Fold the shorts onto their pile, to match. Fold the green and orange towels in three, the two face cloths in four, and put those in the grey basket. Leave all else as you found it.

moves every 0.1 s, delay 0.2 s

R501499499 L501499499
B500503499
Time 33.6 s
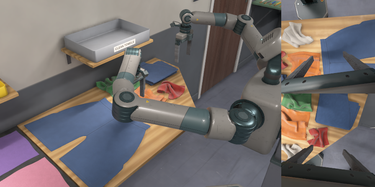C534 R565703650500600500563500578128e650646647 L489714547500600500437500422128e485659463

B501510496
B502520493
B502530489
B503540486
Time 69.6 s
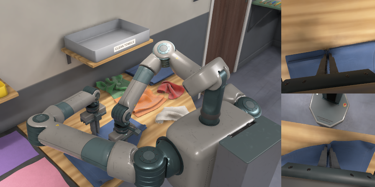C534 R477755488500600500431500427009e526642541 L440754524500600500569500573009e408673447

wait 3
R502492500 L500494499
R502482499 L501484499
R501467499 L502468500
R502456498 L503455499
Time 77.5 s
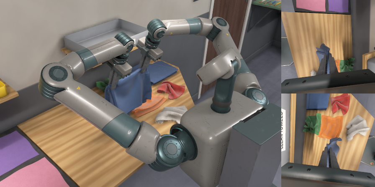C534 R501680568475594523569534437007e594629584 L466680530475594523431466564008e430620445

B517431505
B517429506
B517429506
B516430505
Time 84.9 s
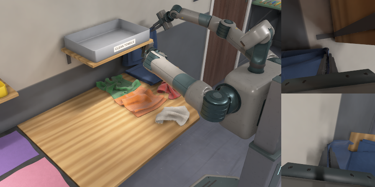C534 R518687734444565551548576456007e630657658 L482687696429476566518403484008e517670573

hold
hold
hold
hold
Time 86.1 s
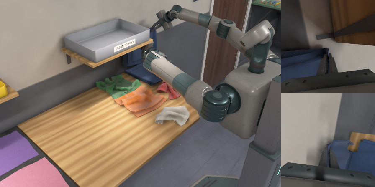C534 R518687734444565552548576456007e629657657 L482687696429476566518403484008e517670573

hold
hold
hold
hold
R500504497 L500504497
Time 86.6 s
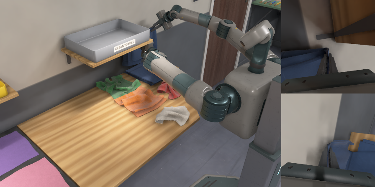C534 R518687734444565552548576456007e629657657 L482687696429476566518403484008e517670573

R500511497 L500511496500500499500
R500521495 L500521495499500498500
R501528494 L500528494498500497500
R504532492 L502532492496500496500e499513499
R506532491 L505532490495500494500e498507498
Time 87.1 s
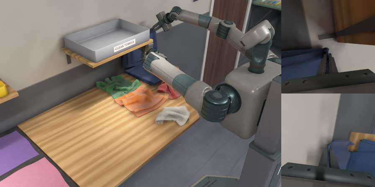C534 R517691734444565552548576456007e630658658 L482690696429477567517403485008e517672573

R510531488501500501500 L509530488493499492500
R513529486 L513529486492499490500
R517526484 L516527484491499490500
R519523482501500501500 L518524482491500490500
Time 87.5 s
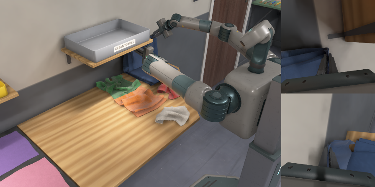C534 R519702731444565552547576456007e634664660 L483702693428486568511401491008e516674572

R521522481 L520522480492500490500
R521521480501500501500 L521520480492500490500
R522521480 L521521479492500490500e493495494
R522521480 L520521480492500491500e496495497
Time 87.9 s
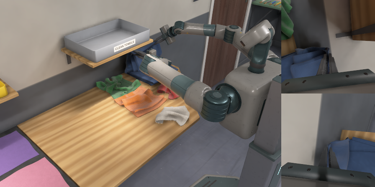C534 R524711726443563553546578457007e644668663 L489711688427502568499400502008e512672569

R521520480501500501500 L520521480492499491500
R521521479 L520521480492499491500
R521522480 L521521479492499491500
R521521480 L521522479492500491500
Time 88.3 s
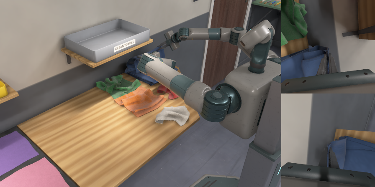C534 R531718719443562553546578458007e654672665 L496718681428516567489401511008e509670567

R521521480501500501500 L521521480492500490500
R521520480 L520521480492500490500
R521521480502500502500 L520521480491500490500e496500496
R521521480e520516500 L521522480491500490500e498501498
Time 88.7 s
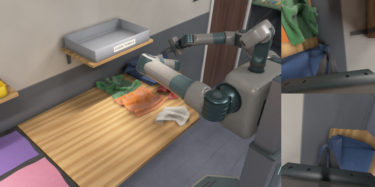C534 R538726713442561554545579458007e662677666 L503726675430530565479405521008e507670566

R521522480501500502500e520515500 L521521480491499490500e497501498
R521520480501500501500 L521520480492499490500e498503498
R522521480501500501500 L521521480493499491500e498505498
R521520480 L520520480494500493500
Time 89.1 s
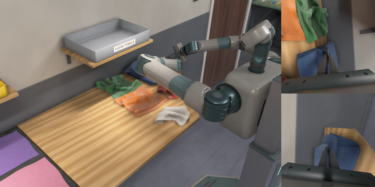C534 R545734706441559555543581460007e670682666 L509734668434544561468410531008e506670565

R518517483501500501500 L518517483495500494500
R515514486 L515514486496500495500
R511510490 L511510489497500496500
R508506493 L507507492
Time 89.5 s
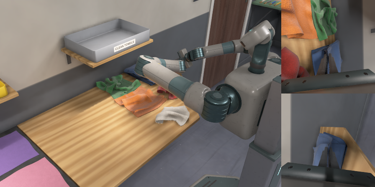C534 R552741699440558555543581460007e676687665 L516741662439554557460416537008e505671564

R504503495 L504503495498500499500
hold
hold
hold
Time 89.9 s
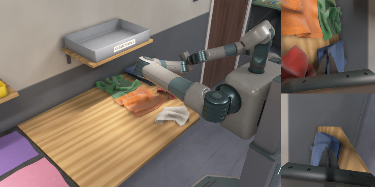C534 R555744697440558556542582461007e679690665 L519744659440558556458419540008e505673564

hold
R503499496 L503500496
R506501494 L506501493
R508501492 L508502492
R507501493 L507502493
